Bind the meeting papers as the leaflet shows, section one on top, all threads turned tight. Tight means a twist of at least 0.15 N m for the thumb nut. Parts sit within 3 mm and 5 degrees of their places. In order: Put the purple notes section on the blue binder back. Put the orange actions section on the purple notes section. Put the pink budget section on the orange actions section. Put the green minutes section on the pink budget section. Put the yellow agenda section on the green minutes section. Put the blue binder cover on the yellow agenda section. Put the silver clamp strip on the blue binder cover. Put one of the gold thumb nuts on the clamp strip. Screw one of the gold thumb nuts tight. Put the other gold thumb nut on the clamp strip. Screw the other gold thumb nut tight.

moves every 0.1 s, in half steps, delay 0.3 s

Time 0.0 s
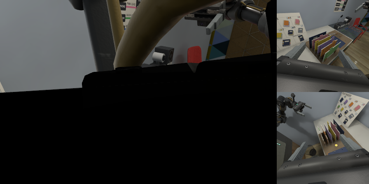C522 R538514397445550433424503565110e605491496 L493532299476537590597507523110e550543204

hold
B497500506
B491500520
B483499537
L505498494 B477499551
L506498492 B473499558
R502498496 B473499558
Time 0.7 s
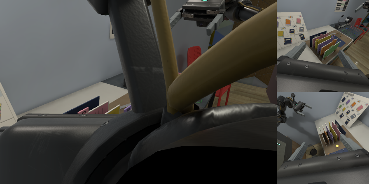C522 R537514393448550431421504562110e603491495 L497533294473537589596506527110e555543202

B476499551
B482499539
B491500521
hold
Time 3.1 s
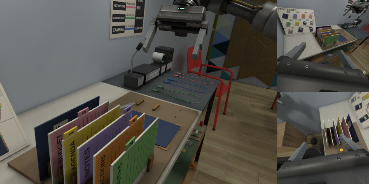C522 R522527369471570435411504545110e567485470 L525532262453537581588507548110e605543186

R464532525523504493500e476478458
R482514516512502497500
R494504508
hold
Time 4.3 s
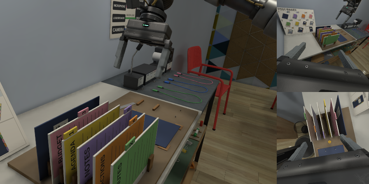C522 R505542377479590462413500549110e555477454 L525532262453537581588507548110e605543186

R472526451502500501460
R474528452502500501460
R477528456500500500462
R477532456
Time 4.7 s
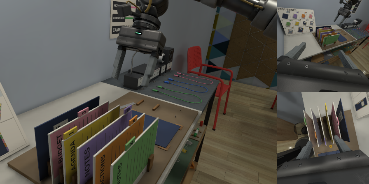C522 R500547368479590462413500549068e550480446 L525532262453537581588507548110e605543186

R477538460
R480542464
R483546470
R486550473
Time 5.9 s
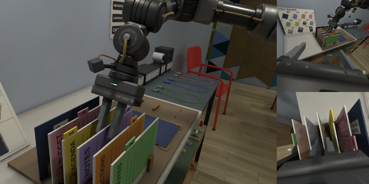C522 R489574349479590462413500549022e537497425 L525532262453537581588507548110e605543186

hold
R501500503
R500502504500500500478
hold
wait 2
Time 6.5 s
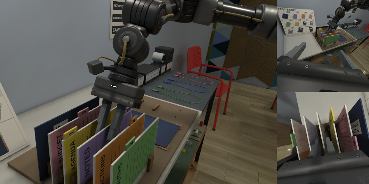C522 R489574349479590462413500549022e537497425 L525532262453537581588507548110e605543186

hold
hold
R502496501
R502474505
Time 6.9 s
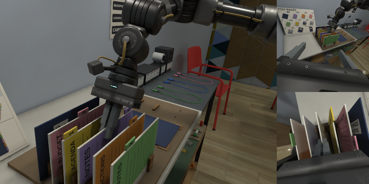C522 R489574349479590462413500549004e537498425 L525532262453537581588507548110e605543186

R507448512
R520430536
R534432563
R546450584e543460587
R555472599
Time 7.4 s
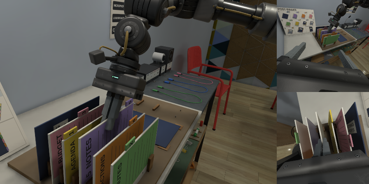C522 R490567351479590462413500549004e538494427 L525532262453537581588506548110e605543186

R558486603
R557488604
R558488603496502498500
R558490603493506497500
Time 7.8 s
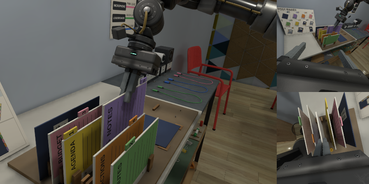C522 R500558368478590462413500549004e546487443 L525532262454537581588507548110e605544186

R551494597485514495500
R544496589477522492500
R536498574473526492500e591534579
R528500562473526492500e587534568
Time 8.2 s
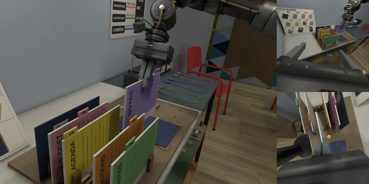C522 R511556389478589459414502551004e560487464 L525532262454536581588507548110e605544186

R523500553473526492500e582536556
R522500548473526492500e576538545
R517504543473528492500e575536542
R513508537472526493500e569536533
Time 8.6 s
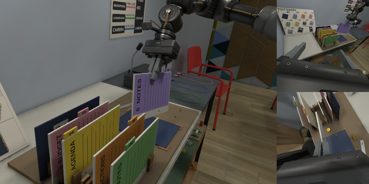C522 R518555404474581448425518564004e579494482 L525532262453537581588507548110e605543186

R511512532470526493500e564534524
R509512528470526493500
R507514523473526492500
R505516522473526492500
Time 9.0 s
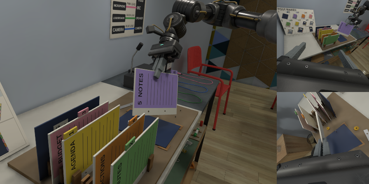C522 R522556413468571438440536572004e594502490 L525532262453537581588507548110e605543186

R502518519472526493500
R501520516472528493500
R500522513473528492500
R498522513473526492500
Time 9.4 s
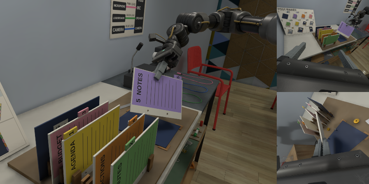C522 R523560418459560431457554573004e606508494 L525532262453537581588507548110e605543186

R498522513472526493500
R498524510472526493500
R498524510472528493500
R498526510473526492500
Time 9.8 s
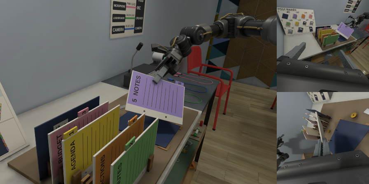C522 R522564421449549430474570567004e613514495 L525532262453537581588507548110e605543186

R499528511471526491500
R498528510472526493500
R498530510472528493500
R498530510472526493500
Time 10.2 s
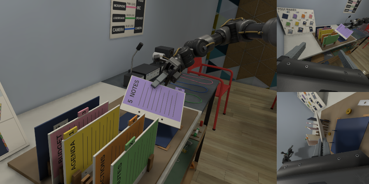C522 R522569423439540432489581557004e618518496 L525532262453537581588507548110e605543186

R498538510473526492500
R498544508473526492500
R497544505478522494500
R498536504486514498500e487524494
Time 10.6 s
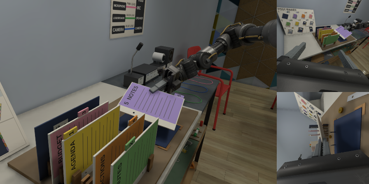C522 R521576425427529438504592538004e620523495 L525532262453537581588507548110e605543186

R500522500492508498500
hold
hold
hold
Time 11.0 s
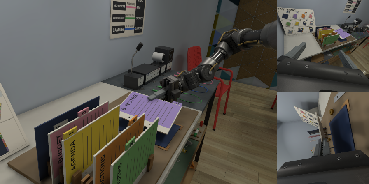C522 R521584426420524445512596524004e618530494 L525532262453537581588507548110e605543186

R500502500
R500506500
R502510501
R501510503497498501500
R501510503
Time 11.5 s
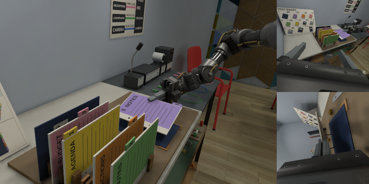C522 R521585426419524446513596523004e618531494 L525532262453537581588507548110e605543186

R500512500500500500500
R502514501
R502512501
R500510500
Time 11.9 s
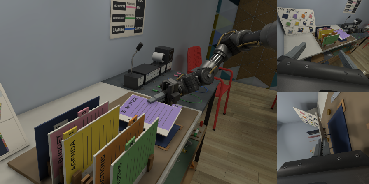C522 R521587427420523445512597522004e617532493 L525532262453537581588507548110e605543186

R500510500
R500510500
R500512500
R500512500
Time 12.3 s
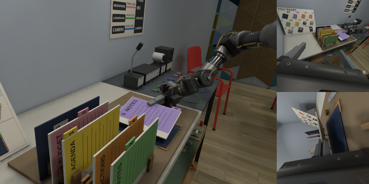C522 R521590427420523445513597523004e616533493 L525532262453537581588507548110e605543186

R501512498
R501510498
R500510500
R500508500
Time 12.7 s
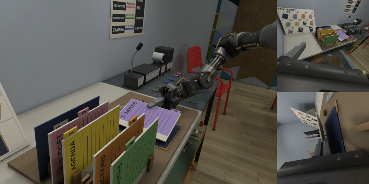C522 R521592427420523445513597523004e616535492 L525532262453537581588507548110e605543186

hold
hold
hold
R502498501500500500540
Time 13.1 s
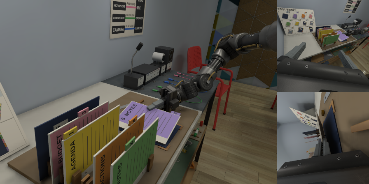C522 R521595427420523445512597523004e615536492 L525532262453537581588507548110e605543186

R502498501500500500540
R500500500500500500538
hold
hold
hold
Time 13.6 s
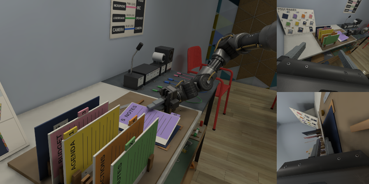C522 R521595427420523445513597523023e615536492 L525532262453537581588507548110e605543186

R504498506
R513498524
R523496540
R528492549
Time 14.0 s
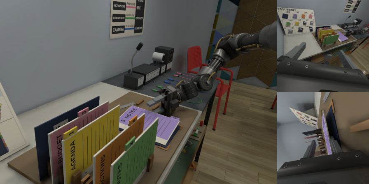C522 R521595427420523445513597523047e615536492 L525532262453537581588507548110e605543186

R527482541504496502475
R519464520512486503500
R512448499520480505500
R506436487525476508500
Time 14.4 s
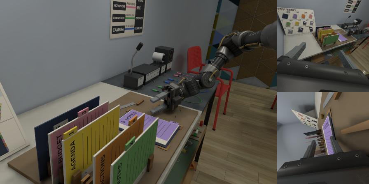C522 R526593435420524445512596523047e620533493 L525532262453537581588507548110e605543186

R504434482527474508500
R502436477528474507500
R500440471526474506500
R497446463526474506500
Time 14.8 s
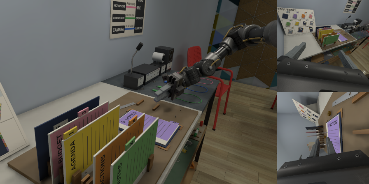C522 R528582434427529438504592538022e626524495 L525532262453537581588507548110e605543186

R495452455525474508500
R491458445527474508500
R487464439528474507500e445482498
R484470431528474507500
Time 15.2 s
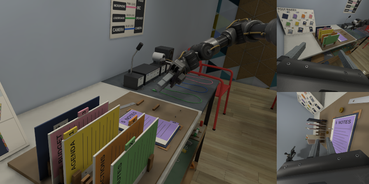C522 R528570428437538432491583555022e626518496 L525532262453537581588507548110e605543186

R482472425527474508500
R483476423526474506500
R483476423526474506500
R481476423527474508500
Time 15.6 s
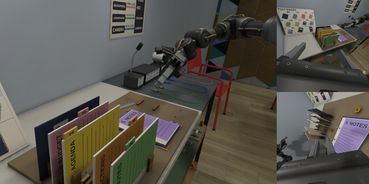C522 R525563414448548430475570567022e616515496 L525532262453537581588507548110e605543186

R481476423527474508500
R482476425528474507500e398454458
R481478424526476506500e400448450
R480482426526476506500
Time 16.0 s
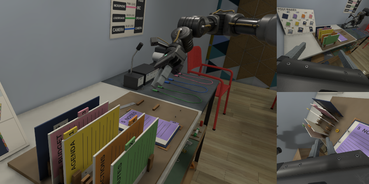C522 R522558398458559431458555572022e597512491 L525532262453537581588507548110e605543186

R477488427528474507500
R474492428527474508500
R473502430525476508500
R470508433525476508500
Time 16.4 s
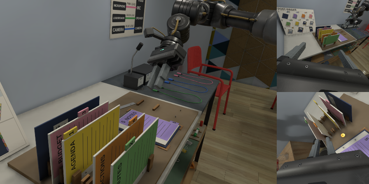C522 R517554383467570437443538572022e576502481 L525532262453537581588507548110e605544186

R466512433527474508500
R464516432528474507500
R464520432528476507500e437466390
R461524433527476508500e446466386
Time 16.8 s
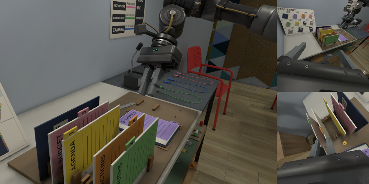C522 R511555368474580446428521566022e558494464 L525532262453537581588507548110e605543186

R462534435525478508500e452486391
R467556440517482506500e459518405
R472570451511490505500e468534427
R480566468505496503500
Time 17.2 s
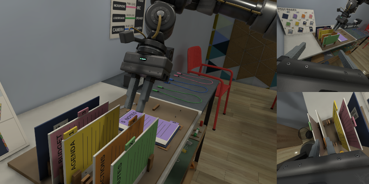C522 R503560354478588458416505554022e545487441 L525532262453537581588507548110e605543186

R489546481
hold
R500504500
hold
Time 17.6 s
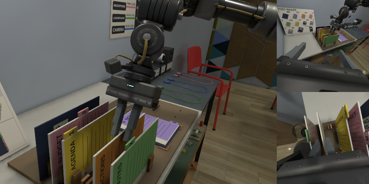C522 R498572344480591463412500548022e538492425 L525532262453537581588507548110e605543186

hold
R500500500500500500478
hold
hold
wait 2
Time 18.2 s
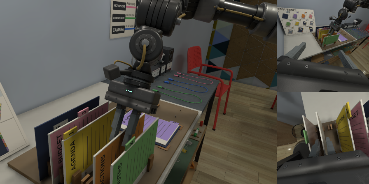C522 R498574344479591463413500549022e537494424 L525532262453537581588507548110e605543186

hold
hold
R503480504
R505456509
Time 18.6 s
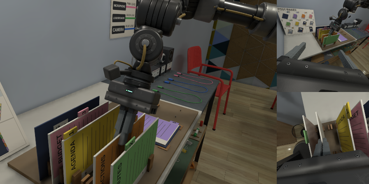C522 R498574344479591463413500549004e537494423 L525532262453537581588507548110e605543186

R515436529
R529430551
R543444573
R550466590
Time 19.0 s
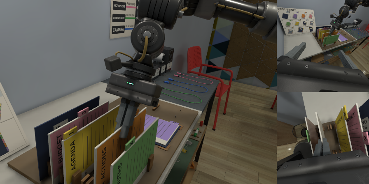C522 R498568345479591463413500549004e538492425 L525532262453537581588506548110e605543186

R554482596
R555488599e558490598
R555490599498500499500e565490595
R553490598496502498500e572498596
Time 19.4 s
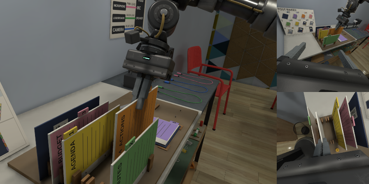C522 R507558361479590463413499549004e545484439 L525532262453537581588507548110e605543186

R549490596491508496500
R543494596483516494500
R534498587477522492500
R526500572475524492500
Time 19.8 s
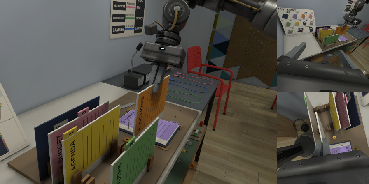C522 R518556381479590461413501550004e558483460 L525532262453536581588507548110e605543186

R518500560475524492500
R513500553473526492500
R509502551473526492500
R508504548473526492500
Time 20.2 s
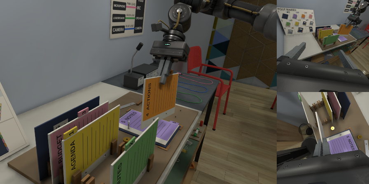C522 R525555398476584451422514562004e577490479 L525532262453537581588507548110e605543186

R506506543474524494500
R505510536474524494500
R502512529473526492500
R499514526473526492500
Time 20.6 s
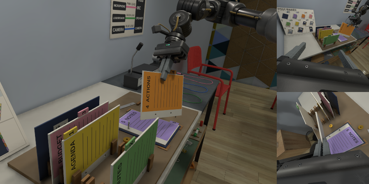C522 R527556408471575440436531570004e593499489 L525532262453537581588507548110e605543186

R498516523475526492500
R499518521474524494500
R498518519472524493500
R496520518472526493500
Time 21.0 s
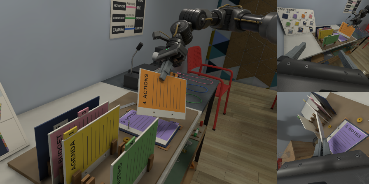C522 R527559415463564433452548573004e605506494 L525532262453537581588507548110e605543186

R495520515473526492500
R493520514475524492500
R491522514475524492500
R491524514472526493500
